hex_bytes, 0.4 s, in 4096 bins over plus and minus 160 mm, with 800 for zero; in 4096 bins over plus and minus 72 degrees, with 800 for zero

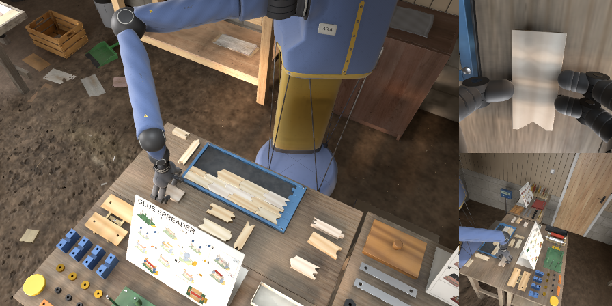R -262 1307 746, 0 100 1, -49 1 -87, 45, tips 0 -35 159, 15 33 160, -15 33 160. Base. Camera 1326, -1 81 58, 100 1 0

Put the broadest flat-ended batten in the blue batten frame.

8097F370D8008027F2CDA8008297F78007E18008007E0800800800800
